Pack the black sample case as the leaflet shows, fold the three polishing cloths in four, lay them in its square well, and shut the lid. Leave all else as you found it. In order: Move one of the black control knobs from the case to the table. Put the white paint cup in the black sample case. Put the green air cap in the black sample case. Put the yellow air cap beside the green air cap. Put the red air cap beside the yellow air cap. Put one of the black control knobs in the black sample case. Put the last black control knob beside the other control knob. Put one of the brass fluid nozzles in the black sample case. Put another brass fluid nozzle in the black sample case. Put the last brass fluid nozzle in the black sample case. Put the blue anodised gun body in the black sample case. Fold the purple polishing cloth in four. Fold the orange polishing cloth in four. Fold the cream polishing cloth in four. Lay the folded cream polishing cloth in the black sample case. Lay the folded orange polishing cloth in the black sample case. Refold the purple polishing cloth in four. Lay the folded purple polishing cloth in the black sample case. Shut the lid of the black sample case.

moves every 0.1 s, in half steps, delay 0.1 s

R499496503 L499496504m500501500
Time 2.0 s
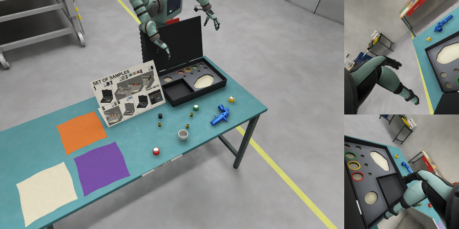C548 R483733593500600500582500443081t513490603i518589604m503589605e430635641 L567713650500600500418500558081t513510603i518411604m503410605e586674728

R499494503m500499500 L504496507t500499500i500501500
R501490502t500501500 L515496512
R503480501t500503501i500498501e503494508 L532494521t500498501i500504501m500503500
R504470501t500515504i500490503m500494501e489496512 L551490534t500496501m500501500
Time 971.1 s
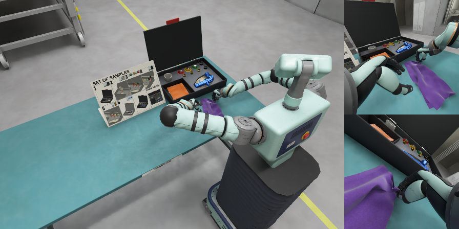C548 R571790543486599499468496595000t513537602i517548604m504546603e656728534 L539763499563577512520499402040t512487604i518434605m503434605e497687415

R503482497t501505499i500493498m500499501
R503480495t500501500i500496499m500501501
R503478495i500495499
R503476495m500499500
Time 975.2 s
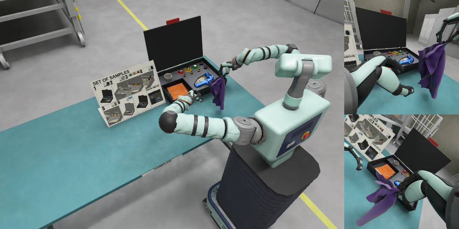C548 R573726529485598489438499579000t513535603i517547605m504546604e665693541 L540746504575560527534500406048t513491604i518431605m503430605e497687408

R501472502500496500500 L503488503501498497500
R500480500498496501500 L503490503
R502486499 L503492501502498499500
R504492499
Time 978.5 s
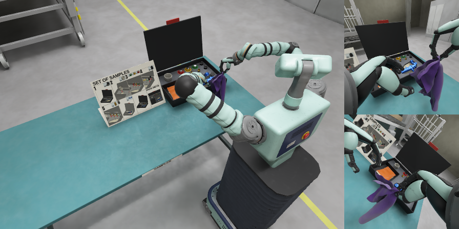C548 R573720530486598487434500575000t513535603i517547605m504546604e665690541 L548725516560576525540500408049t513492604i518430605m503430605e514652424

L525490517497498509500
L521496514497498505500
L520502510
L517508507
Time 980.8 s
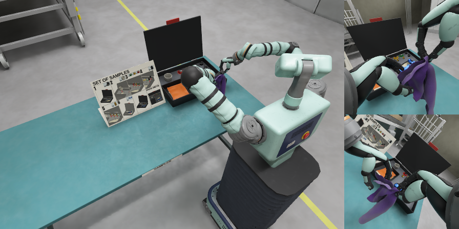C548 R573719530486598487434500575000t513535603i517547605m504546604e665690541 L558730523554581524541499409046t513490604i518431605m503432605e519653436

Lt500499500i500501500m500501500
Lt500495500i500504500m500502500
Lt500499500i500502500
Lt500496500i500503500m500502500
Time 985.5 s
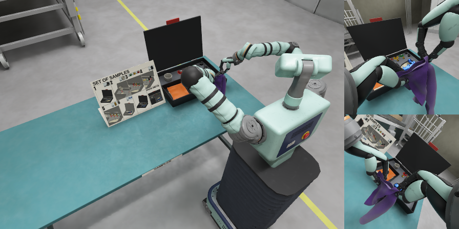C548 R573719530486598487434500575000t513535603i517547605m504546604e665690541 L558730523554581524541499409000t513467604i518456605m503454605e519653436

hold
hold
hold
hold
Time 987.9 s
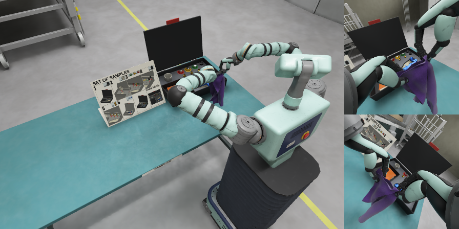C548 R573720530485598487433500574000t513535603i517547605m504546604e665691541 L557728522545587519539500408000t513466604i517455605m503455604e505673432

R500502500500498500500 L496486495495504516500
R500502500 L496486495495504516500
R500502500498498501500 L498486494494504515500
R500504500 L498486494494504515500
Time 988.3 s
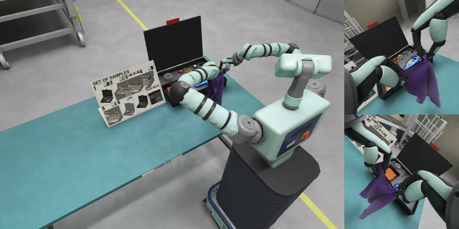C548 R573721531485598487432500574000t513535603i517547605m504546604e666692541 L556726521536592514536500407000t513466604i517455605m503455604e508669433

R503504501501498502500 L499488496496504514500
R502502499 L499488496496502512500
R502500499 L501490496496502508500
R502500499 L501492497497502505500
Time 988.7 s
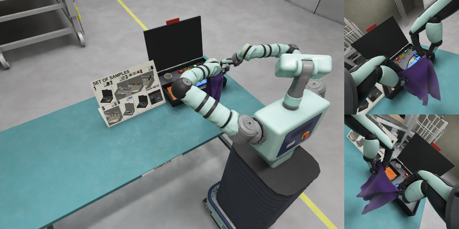C548 R572723531485598486431500573000t513535603i517547605m504546604e666694541 L555724521525596509533500406000t513466604i517455605m503455604e510665434

hold
L499496498t502484493
hold
hold
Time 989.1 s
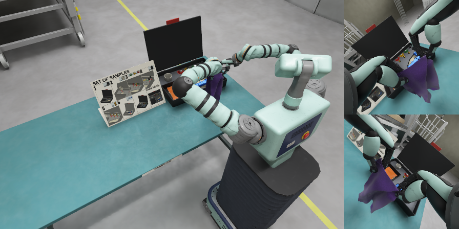C548 R573723531485598486431500573000t513535603i517547605m504546604e666694541 L554723520523597508532500405000t513466604i517455605m503455604e510664435

hold
hold
hold
hold
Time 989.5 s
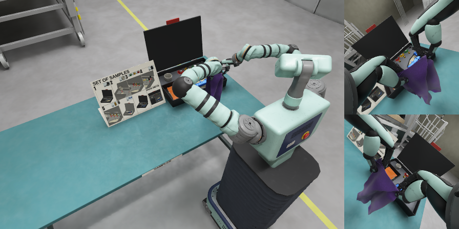C548 R572723531485598486431500573000t513535603i517547605m504546604e666694541 L554723520523597508532500405000t513466604i517455605m503455604e510664434

hold
hold
hold
hold
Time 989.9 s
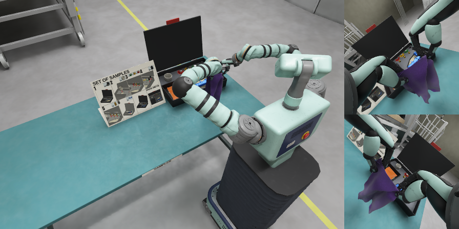C548 R572723531485598486431500573000t513535603i517547605m504546604e666694541 L554723520523597508532500405000t513466604i517455605m503455604e510664434

hold
hold
hold
B501501500
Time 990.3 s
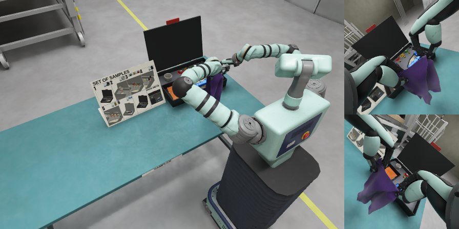C548 R572723531485598486431500573000t513535603i517547605m504546604e666694541 L554723520523597508532500405000t513466604i517455605m503455604e510664434

B504509500
B510522500
B517534499
B522543499
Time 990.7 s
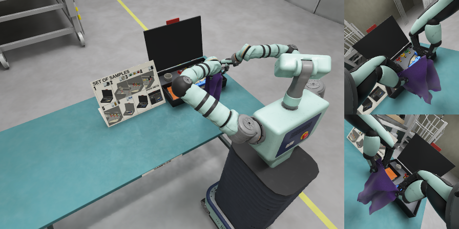C548 R570723531484598486431499573000t513535603i517547605m504546604e661694541 L552723520522597507532500405000t513466604i517455605m503455604e505665434

B523547499
R495498497 B521544499
B518537500
B513526500
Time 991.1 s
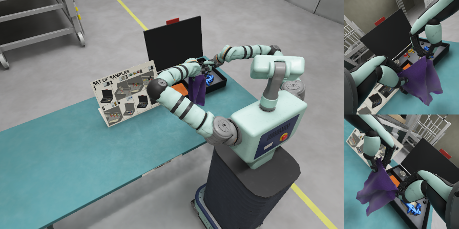C548 R544724529486598486432500573000t513535603i517547605m504546604e640694539 L526724518524597508532499405000t513466604i517455605m503455604e483665432

B506511500
hold
hold
hold
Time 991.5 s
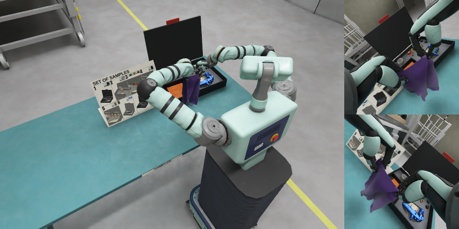C548 R538723528485598486432500573000t513535603i517547605m504546604e633694538 L520723517523597508532500405000t513466604i517455605m503455604e476664432

hold
hold
hold
hold
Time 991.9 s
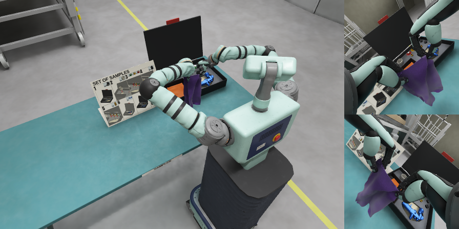C548 R538723529485598486432500573000t513535603i517547605m504546604e632694538 L520723518523597508532500405000t513466604i517455605m503455604e476664432

hold
hold
hold
hold
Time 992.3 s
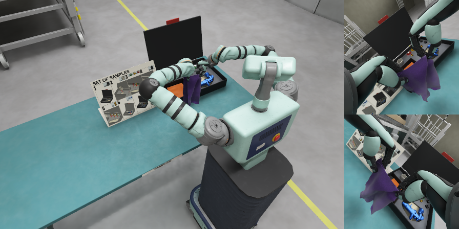C548 R539723528485598486432499573000t513535603i517547605m504546604e632694538 L521723518523597508532500405000t513466604i517455605m503455604e476664432

hold
hold
hold
hold
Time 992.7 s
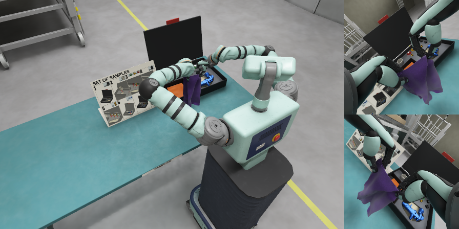C548 R538723529485598486432500573000t513535603i517547605m504546604e632694538 L520723518523597508532500405000t513466604i517455605m503455604e476664432

hold
hold
hold
hold
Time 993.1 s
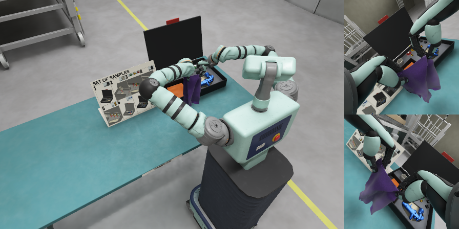C548 R539723528485598486432500573000t513535603i517547605m504546604e632694538 L521723518523597508532500405000t513466604i517455605m503455604e476664432

hold
hold
hold
hold
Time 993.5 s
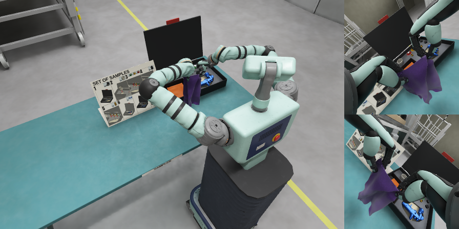C548 R539723529485598486432500573000t513535603i517547605m504546604e632694538 L520723518523597508532500405000t513466604i517455605m503455604e476664432

hold
hold
hold
hold
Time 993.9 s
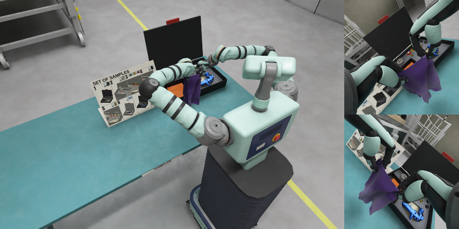C548 R539723529485598486432500573000t513535603i517547605m504546604e632694538 L520723518523597508532500405000t513466604i517455605m503455604e476664432

hold
hold
hold
hold
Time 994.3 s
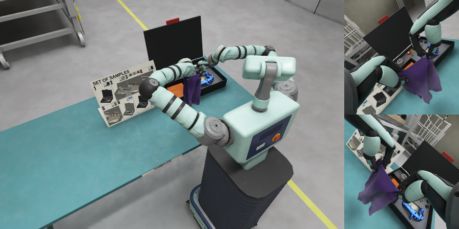C548 R539723529485598486432500573000t513535603i517547605m504546604e632694538 L520723518523597508532500405000t513466604i517455605m503455604e476664432

hold
hold
R500496500 L500496500
R497492516 L495492516
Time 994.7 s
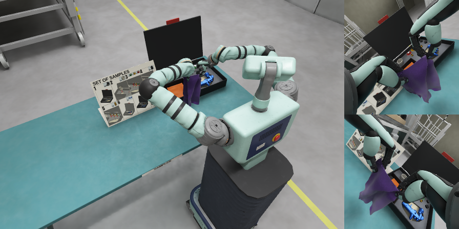C548 R539723529485598486432500573000t513535603i517547605m504546604e632694538 L520723518523597508532500405000t513466604i517455605m503455604e476664432

R492486532500502500500 L490486533500502500500
R488484540 L488484540
R488484540500502500500 L488484540500502500500
R489484537 L487486538
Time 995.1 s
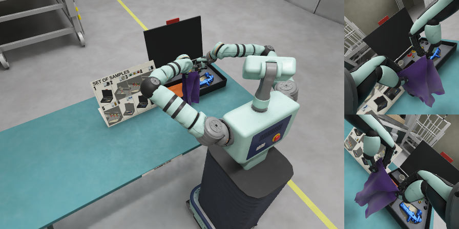C548 R536721535485598486432500574000t513535603i517547605m504546604e631694538 L518721524523597507531499405000t513466604i517455605m503455604e477665435

R489486535503502501500 L487486536502502499500
R485490532 L486490534
R483494531t501504499i500495499 L485494532
R483496533 L483496531
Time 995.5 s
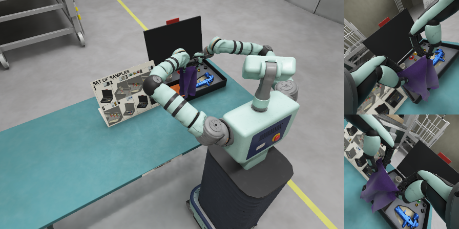C548 R534719542485598486433500574000t513535603i517547605m504546604e628694538 L515719532524597507530499405000t513466603i517455605m503455604e479667440

R483498531 L483498531
R483498531t501506498i500494497m500498499 L483500531
R485498530 L482500529
R485500526t500505499i499496498m500499500 L484500527
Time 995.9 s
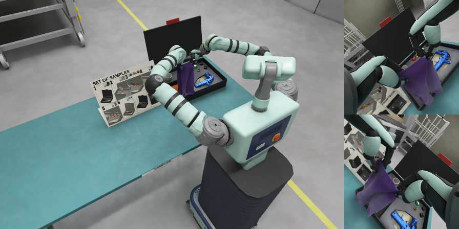C548 R529719551485598487433500574000t513535603i518546605m504546604e624695537 L511719541524597506530499404000t513466603i517455605m503455604e481671445

R486504521 L487502523
R492510515 L490510516
R496516508i500494498 L496516508
R499520503 L499520503
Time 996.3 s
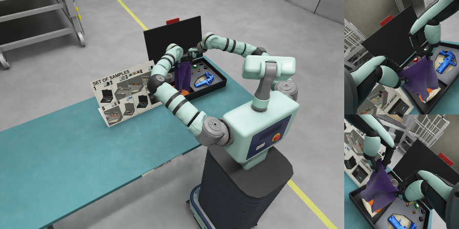C548 R526721557485598487433500574000t513536603i517547605m503545605e621696536 L508721546524597507530499404000t513466603i517455605m503455604e483674449

R500522500m500498499 L502522499
R501520497 L501520497
R501516497 L501514497
R502510499 L501510497
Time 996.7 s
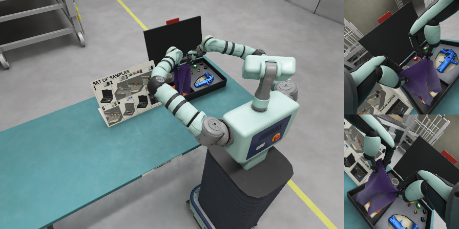C548 R525726557485598487433499574000t513535603i518546605m503545605e621699536 L507726547524597507530500405000t513466603i517455605m503455604e482677450

R502506499 L501506497
L501502497
hold
hold
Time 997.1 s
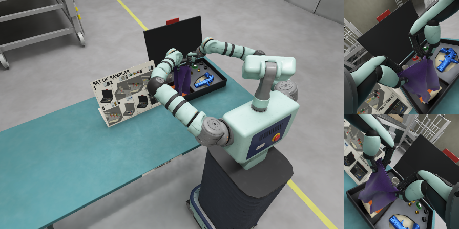C548 R525728557485598487433499574000t513535603i518546605m503545605e621700537 L507728547524597507530500405000t513466603i517455605m503455604e482678450

hold
hold
hold
R501496496
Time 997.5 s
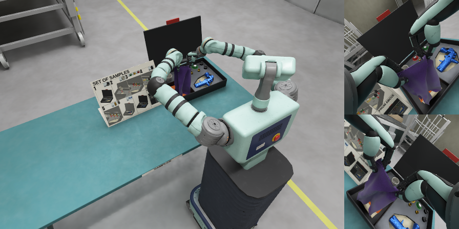C548 R525728557485598487433499574000t513535603i518546605m503545605e621700537 L507728547524597507530500405000t513466603i517455605m503455604e482678450

hold
hold
hold
hold
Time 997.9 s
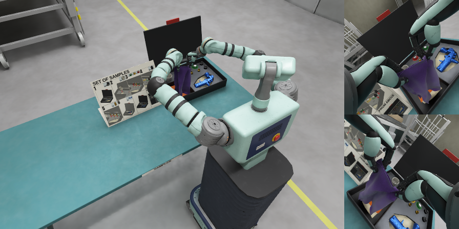C548 R525728557485598487433499574000t513535603i518546605m503545605e621700536 L507728547524597507530500405000t513466603i517455605m503455604e482678450

hold
R503500495 L503500495
R504504492 L504504492e503498501
R504506492 L503506491
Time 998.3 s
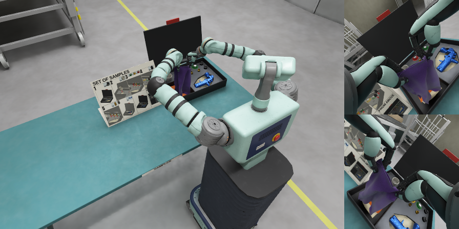C548 R525728557485598487433499574000t513535603i518546605m503545605e621701537 L507728547524597507530500405000t513466603i517455605m503455604e482678450

R504506492498500501500 L503506491
R502506493 L502506493501500502500
R501508496 L501506496
R500508500502500499500 L498508501
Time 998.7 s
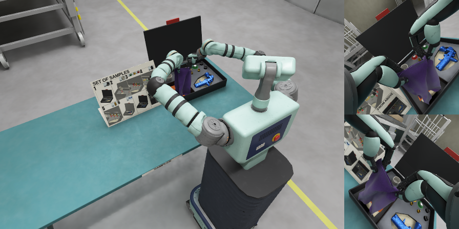C548 R526730556484598486433500574000t513535603i518546605m503545605e622702537 L508730545523597507530500405000t513466603i517455605m503455604e482677449

R498508507503500501500 L496510506501500502500
R495510510503500501500 L495510510503500501500
R494512513503500501500 L494510513504500501500
R492512513503502501500 L493510511
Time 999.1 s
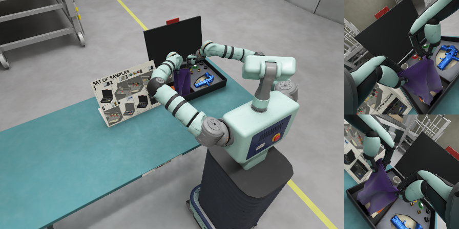C548 R525733557484598487433499574000t513535603i518546605m503545605e621703536 L507733547522597508530501405000t513466603i517455605m503455604e482679450

R493510511503500503500 L491510511503500503500
R494512513505500503500 L492512513503500503500
R492514515505500503500 L494514513505500503500
R492516513505500503500 L494514513505500503500
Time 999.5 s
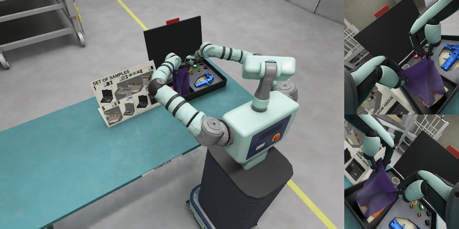C548 R523736560483598489433496574000t513535603i518546605m503545605e619706536 L505736550521597510530503405000t513466603i517455605m503455604e483682453

R492516513 L492516513505498503500
R492514515505500503500 L492516513505500503500
R494514513505500503500 L492514513505500503500
R494516513505500503500 L492516513
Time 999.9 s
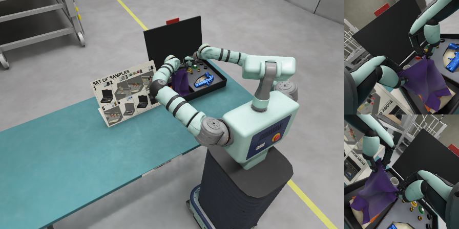C548 R521741565481598493433493574000t513535603i518546605m503545605e617708535 L502741554519597513530507405000t513466603i517455605m503455604e484686454

R492516513 L492516513505500503500
R494512513503500503500 L494512513
R494510508503500503500 L494510508503500503500
R497506505 L497506505
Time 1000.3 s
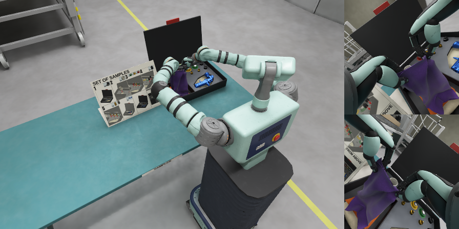C548 R519745568479598495433490574000t513535603i518546605m503545605e615711534 L500745558518597516530510405000t513466604i517455605m503455604e485690457

R499502503503502501500 L499502503503500501500
hold
R502498499 L501498497
hold
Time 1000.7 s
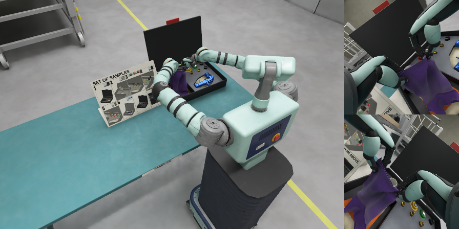C548 R518746570479598497434488574000t513535603i518546605m503545605e615712534 L499746559517597517529512405000t513466604i517455605m503455604e486691457

R501496497
hold
hold
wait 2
R499500504503498501500 L499500503503500501500
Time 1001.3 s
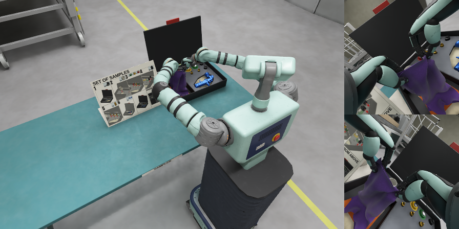C548 R518746570479598497434488574000t513535603i518546605m503545605e615712534 L499746559517597517529512405000t513466604i517455605m503455604e486691458

R495504510504498501500 L495504510
R494506513505500503500 L494506513504498501500
R492506513505500503500 L493506511505498503500
R494506513505500503500 L493506511505500503500
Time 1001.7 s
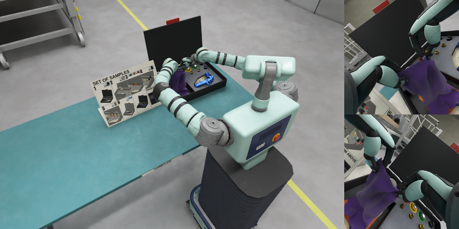C548 R516748572477597499434486574000t513535603i518546605m503545605e613712533 L498747562516597519530514406000t513466604i517455605m503455604e487693459

R493506511505500503500 L494506513505500503500
R493506511505500503500 L493506511
R495506510505500503500 L495506510505500503500
R495508510 L495508510
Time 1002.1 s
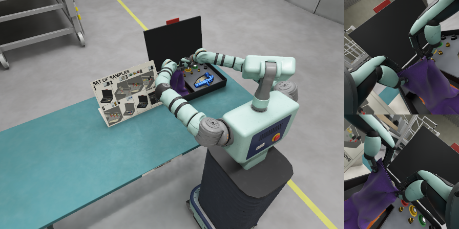C548 R515749575476597502434483573000t513535603i518546605m503545605e611714532 L496749565515596522530517406000t513466604i517455605m503455604e490696461

R495510510503500501500 L494510508503500501500
R496510508503500503500 L496510508503500503500
R496510508 L496510506
R497510505503500501500 L497510505503500501500
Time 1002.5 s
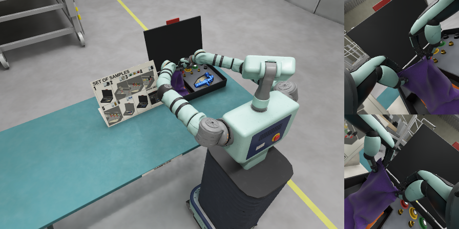C548 R513752578475597504434480572000t513535603i518546605m503545605e609715531 L495752568514596524529519406000t513466604i517455605m503455604e492700463

R497506503504500501500 L497508503504500501500
R499504503 L498504501
R500502500 L502502499
hold
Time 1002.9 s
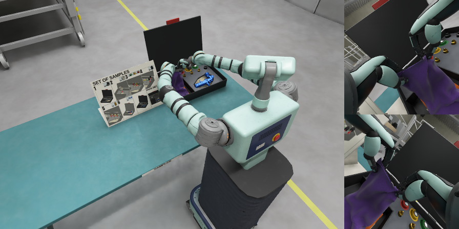C548 R512755580474596506434478572000t513535603i518546605m503545605e606716530 L493755570513596526529521407000t513466604i517455605m503455604e494703464

hold
hold
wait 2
L502494493
hold
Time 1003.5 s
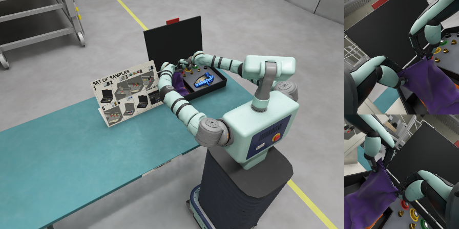C548 R512755580474596506434478572000t513535603i518546605m503545605e606716530 L494755570513596526529521407000t513466604i517455605m503455604e494703464

hold
hold
R507484489497500499500 L508484485497500499500
R513472481495500497500 L511472477496500499500
R515466476495502497500 L513468475495500497500
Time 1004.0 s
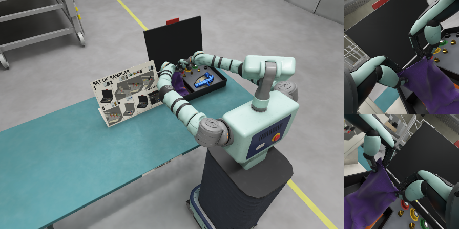C548 R512754580474597505434479572000t513535603i518546605m503545605e607715530 L494754569513596525529521407000t513466604i517455605m503455604e493702463

R515468476495500497500t501506498i499494498 L515468474495500497500e489472491
R514468479495500497500 L513468477495500497500e491472492
R511468477495500497500t501505498 L513468477494500496500e491476492
R512470479492500496500 L513470477492502496500
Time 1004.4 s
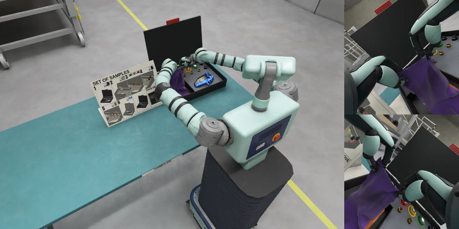C548 R515748575476597502434482573000t513535603i518546605m503545605e611713532 L497747564515596522530517406000t513466604i517455605m503455604e489694460

R512468479 L511468477493502498500
R514468479495500497500 L511468477495500497500
R513468477494500496500 L513468477495500497500
R513470477495500497500 L513470477495500497500
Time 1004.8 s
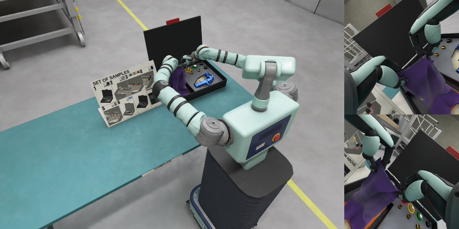C548 R517741571478598498434487574000t513535603i518546605m503545604e614710534 L499741560517597518530512405000t513466604i517455605m503455604e486689457

R513470477495500497500 L513470477495500497500
R513470477495500497500 L513470477495500497500
R511470477495500497500 L513470477495500497500
R511470477495500497500 L513470475495500497500
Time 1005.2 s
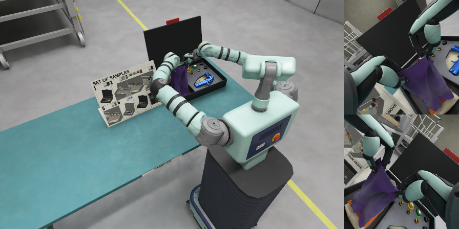C548 R520735566480598494434491575000t513535603i518546605m503545604e617707535 L502735555519597514530508405000t513466604i517455605m503455604e485684454

R513470477 L513470475497500497500
R513470477497500497500 L513470477497502497500
R513470477495500497500 L513470477495502497500
R513470477495500497500 L513470477495500497500
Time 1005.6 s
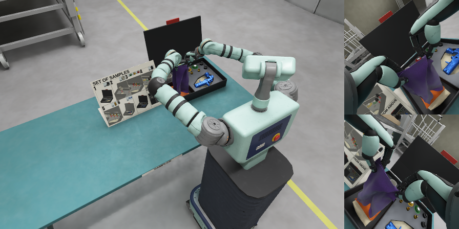C548 R523730562481598492434494575000t513535603i518546605m503545604e619703536 L504730551521597512530505405000t513466603i517455605m503455604e483679451

R515470476495498497500 L513470475495500497500
R518470471 L516472472
R518472467497500499500 L518472467497500499500
R518476467t501506498 L520474464
